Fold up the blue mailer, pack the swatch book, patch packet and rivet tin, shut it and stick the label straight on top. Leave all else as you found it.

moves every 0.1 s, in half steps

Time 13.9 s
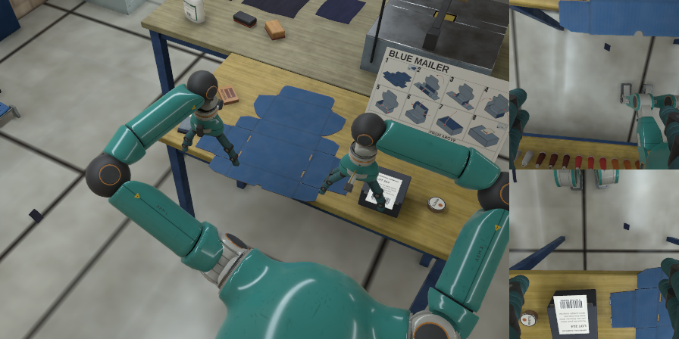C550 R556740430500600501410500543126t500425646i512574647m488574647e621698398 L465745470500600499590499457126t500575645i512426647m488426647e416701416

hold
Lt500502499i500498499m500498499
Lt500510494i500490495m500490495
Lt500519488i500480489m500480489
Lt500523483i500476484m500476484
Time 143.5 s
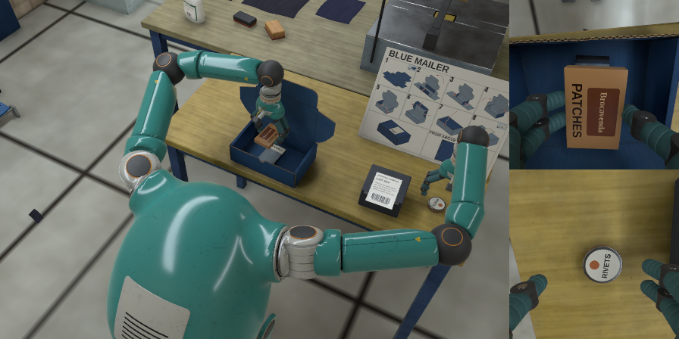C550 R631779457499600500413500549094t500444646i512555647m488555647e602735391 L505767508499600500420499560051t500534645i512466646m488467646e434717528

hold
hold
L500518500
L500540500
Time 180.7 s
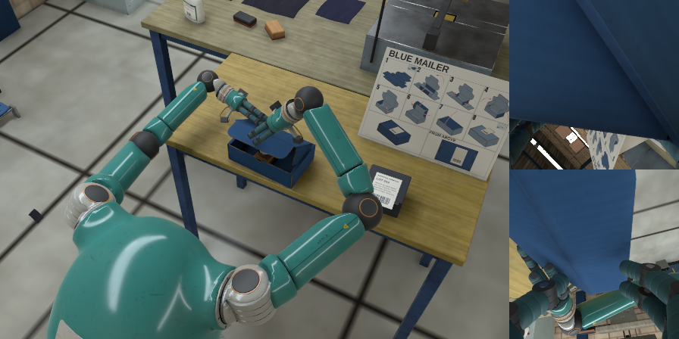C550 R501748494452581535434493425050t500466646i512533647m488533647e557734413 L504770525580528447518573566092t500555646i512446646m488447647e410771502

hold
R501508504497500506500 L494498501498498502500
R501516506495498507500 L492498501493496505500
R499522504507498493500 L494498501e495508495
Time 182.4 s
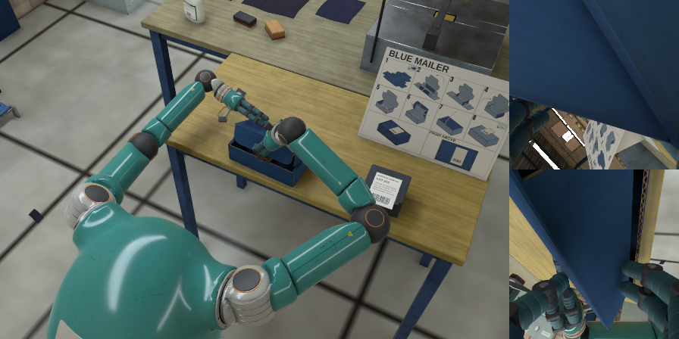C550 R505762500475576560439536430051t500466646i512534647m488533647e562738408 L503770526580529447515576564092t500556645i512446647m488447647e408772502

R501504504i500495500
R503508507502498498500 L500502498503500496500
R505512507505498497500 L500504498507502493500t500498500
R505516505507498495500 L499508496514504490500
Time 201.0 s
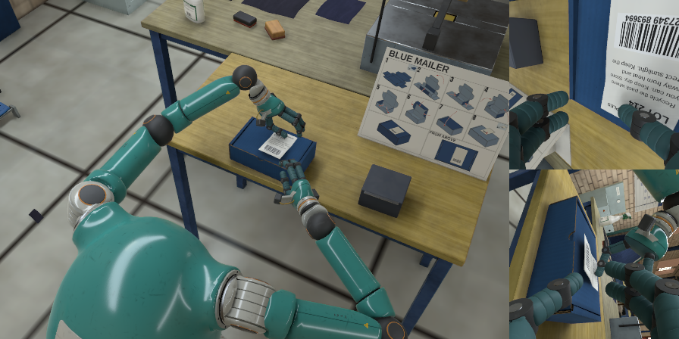C550 R516767473466515593512403521021t500480646i512518646m488519646e568773354 L523768512560578482432562539049t500533645i512467646m488467647e423754501

R502502502 L497494504501504504500
L493492505509518516500
L491496506520534526500
L491500504525542531500t500504500
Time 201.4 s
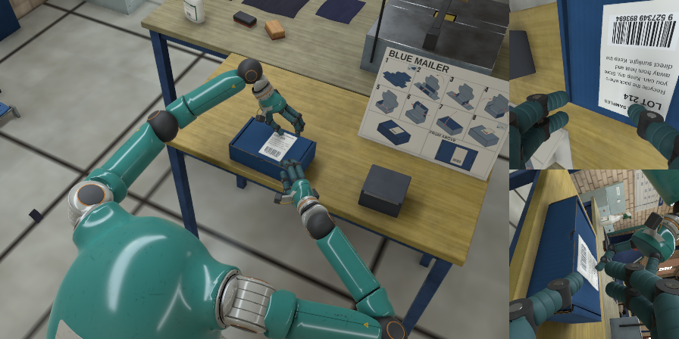C550 R517767474466516593512403521021t500480646i512518646m488519646e568773354 L522767512552584481431554549059t500543647i512467646m488467647e429746499

L491502504525542531500t500499500
L491502504525540531500t500491499
L491504503525542531500t500490499
L491506503525542531500t500492499
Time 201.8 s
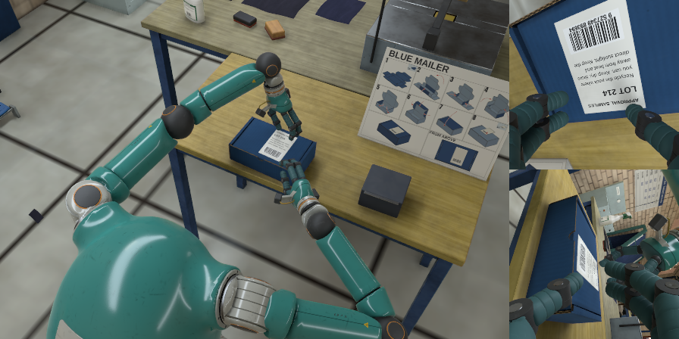C550 R517767474466516593512403521021t500480646i512518646m488519646e568773354 L520768514525596486442526577057t500540646i512467646m488467647e443734489

L491508503525540529500
L491506503522534526500t500498500
L492504501517526519500
L496502499510514510500
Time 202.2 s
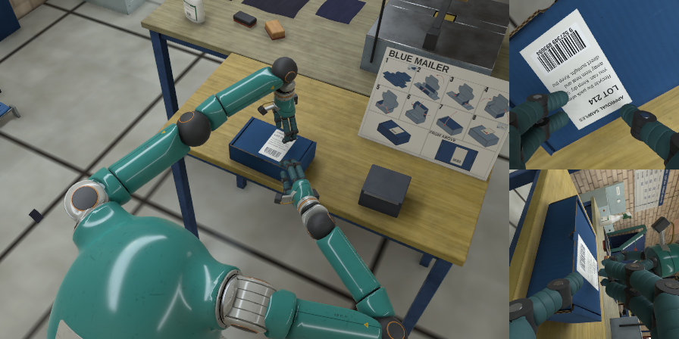C550 R517767474466515593512403521021t500480646i512518646m488519646e568773354 L517769514501600501465500594051t500535646i512467646m488467647e454728477

hold
L500500500
L500500500
hold
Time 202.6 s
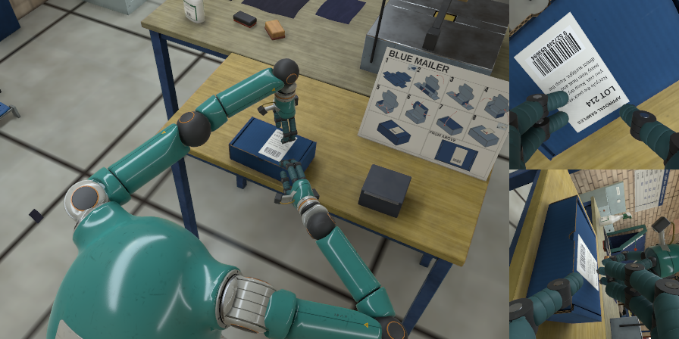C550 R517767474466516593512403521021t500480646i512518646m488519646e568773354 L517770515500600502466498594050t500534646i512467646m488467647e454728477

hold
hold
L500502500t500491500i500508500m500508500
L502506500t500488500i500511500m500512500e517494475
L502508500t500489500i500512500m500512500e515496482
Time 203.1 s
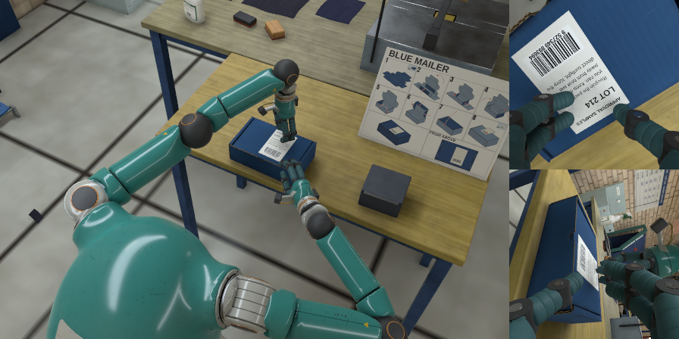C550 R517767474466516593512403521021t500480646i512518646m488519646e568773354 L517770515500600502466498594034t500526646i512474646m488475647e455728475

R500500498 L500508498500502500500t500496499i500502500m500503499e494506509
L498514502t500489496i500508498m500508497e485514526
Re500500500 L498516500500500500500t500497500i500501500m500502500e486518522
L500514498t500492498i500507499m500507499
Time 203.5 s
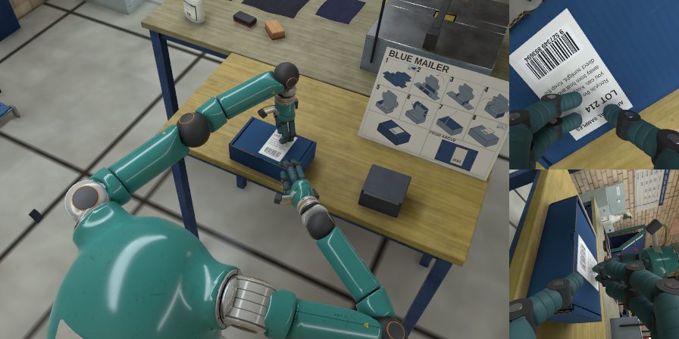C550 R517767474466516593512403521021t500480646i512518646m488519646e569773354 L517773515499600502467498594021t500518644i512480646m488481645e454730478

L500514498t500504502i500500501m500499502
L498512500504500503500
L498512502508500503500t500506502
L500512502511498506500t500505502i500498501m500497502
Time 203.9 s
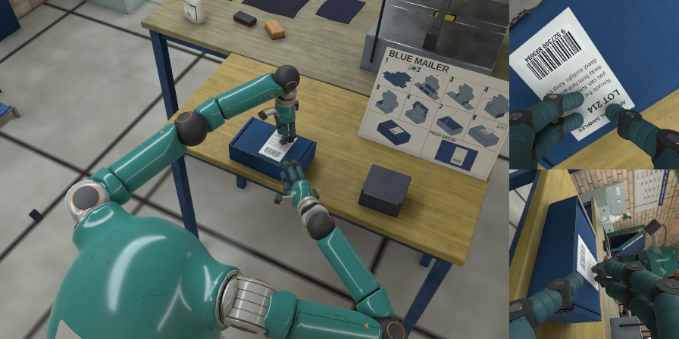C550 R517767473466516593512403521021t500480646i512518646m488519646e568773354 L517773514499600506467494594022t500521645i512482646m488482645e451732481

L500512502511498506500m500496502
Lt500501500i500497501
Lt500499499
Li500497502m500495503
Lt500499500i500497502
Li500496502m500495503
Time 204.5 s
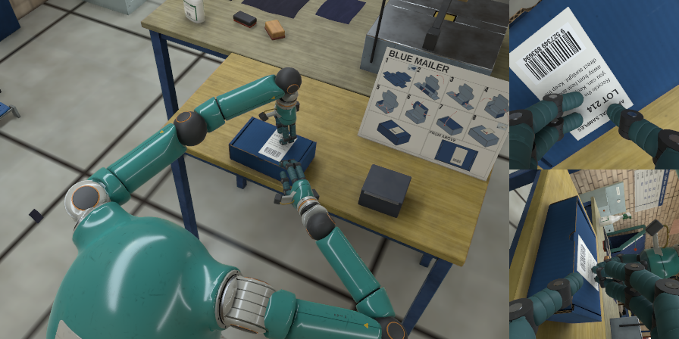C550 R516767473466516593512403521021t500480646i512518646m488519646e568773354 L517773514498600509467490594023t500522645i512481646m488482646e451732481

L497504504
L496496501m500494503
L490490486496500501500
L481488468490500498500i500501499m500496501
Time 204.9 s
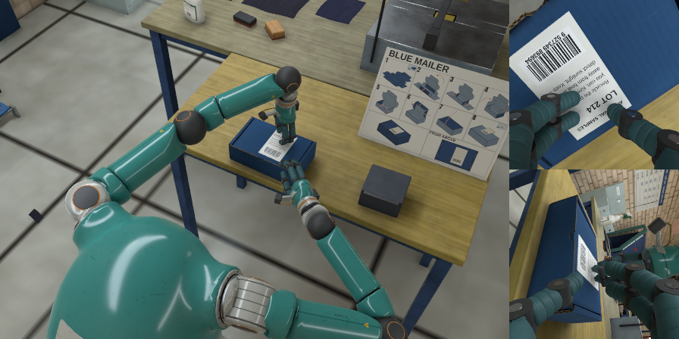C550 R517767474466516593512403521021t500480646i512518646m488519646e569773354 L516772513497600508467491594027t500521646i512478648m488477649e450732483

L478498466491500496500i500502499m500501499
L481510470491500496500m500503498e457512537
L489518482m500504498e474504522
L496518491498500500500e484502511
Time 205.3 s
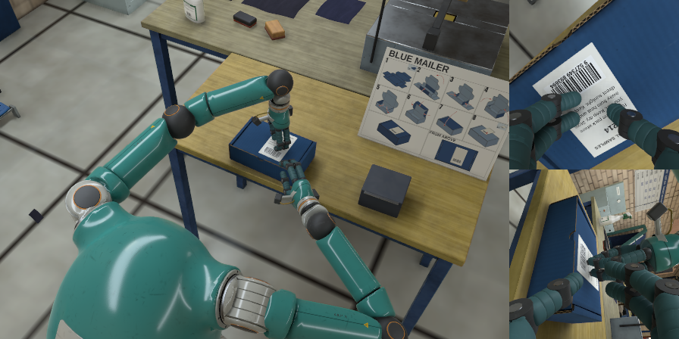C550 R517767474466516593512403521021t500480646i512518646m488519646e569773354 L512773507499600502466498594025t500521646i512479647m488479647e442734490

L501510496504500501500e495498503
L500510500508500503500e498496500
L500508500509500506500t500499500
L500508502509500506500m500499501
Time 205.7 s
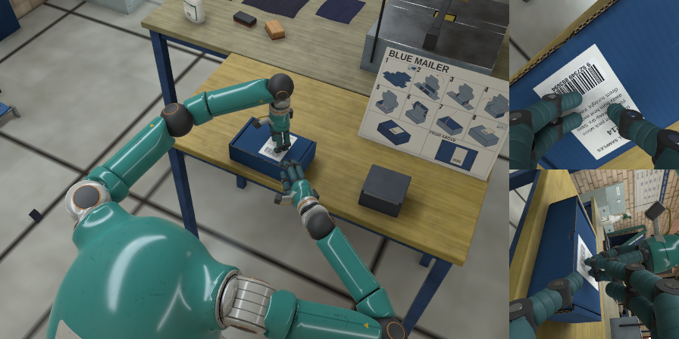C550 R517767473466516593512403521021t500480646i512518646m488519646e568773354 L512774506499600506467494594024t500522646i512480646m488481646e441733490

hold
L499510504504500503500
Lm500498502
hold
